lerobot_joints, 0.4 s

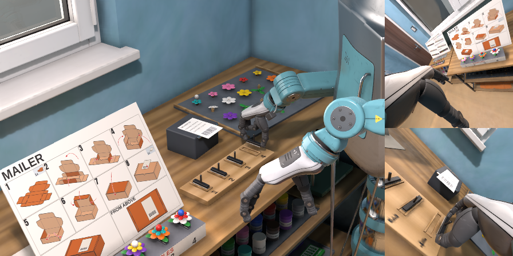R joints -18 12 -15 126 -30 -84 66, 310 -274 51, 0 0 -100, 67 -74 0, 32, tips 15 12 124, 15 75 125, 7 44 65. L joints 39 98 -42 129 68 -47 37, 409 387 293, 0 0 -100, -99 12 0, 96, tips 15 12 123, 21 -106 124, 4 -106 125. Torso joints 331. Base. Camera 654 1257 971, -9 -87 -49, -99 13 -4
{"right_j1.pos": -17.6, "right_j2.pos": 11.7, "right_j3.pos": -14.8, "right_j4.pos": 125.6, "right_j5.pos": -29.6, "right_j6.pos": -84.4, "right_j7.pos": 65.7, "right_grip.pos": 34, "right_thumb_x.pos": 14.9, "right_thumb_y.pos": 12.0, "right_thumb_z.pos": 124.2, "right_index_x.pos": 14.5, "right_index_y.pos": 74.7, "right_index_z.pos": 125.4, "right_middle_x.pos": 6.6, "right_middle_y.pos": 44.1, "right_middle_z.pos": 65.2, "left_j1.pos": 39.3, "left_j2.pos": 98.2, "left_j3.pos": -42.2, "left_j4.pos": 128.8, "left_j5.pos": 67.7, "left_j6.pos": -47.3, "left_j7.pos": 37.4, "left_grip.pos": 100, "left_thumb_x.pos": 15.2, "left_thumb_y.pos": 12.0, "left_thumb_z.pos": 123.1, "left_index_x.pos": 21.2, "left_index_y.pos": -105.7, "left_index_z.pos": 124.2, "left_middle_x.pos": 4.1, "left_middle_y.pos": -106.2, "left_middle_z.pos": 125.3, "t1.pos": 331.5, "forward.pos": 0.0, "left.pos": 0.0, "turn_left.pos": 0.0}

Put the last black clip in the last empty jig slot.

{"right_j1.pos": -17.3, "right_j2.pos": 11.6, "right_j3.pos": -14.8, "right_j4.pos": 125.4, "right_j5.pos": -29.3, "right_j6.pos": -84.5, "right_j7.pos": 65.4, "right_grip.pos": 18, "right_thumb_x.pos": 13.9, "right_thumb_y.pos": 18.0, "right_thumb_z.pos": 124.2, "right_index_x.pos": 16.5, "right_index_y.pos": 67.7, "right_index_z.pos": 124.4, "right_middle_x.pos": 6.6, "right_middle_y.pos": 44.1, "right_middle_z.pos": 65.1, "left_j1.pos": 39.3, "left_j2.pos": 98.2, "left_j3.pos": -42.2, "left_j4.pos": 128.8, "left_j5.pos": 67.7, "left_j6.pos": -47.3, "left_j7.pos": 37.4, "left_grip.pos": 100, "left_thumb_x.pos": 15.2, "left_thumb_y.pos": 12.0, "left_thumb_z.pos": 123.1, "left_index_x.pos": 21.2, "left_index_y.pos": -105.7, "left_index_z.pos": 124.2, "left_middle_x.pos": 4.1, "left_middle_y.pos": -106.2, "left_middle_z.pos": 125.3, "t1.pos": 331.4, "forward.pos": 0.1, "left.pos": 0.1, "turn_left.pos": 0.0}
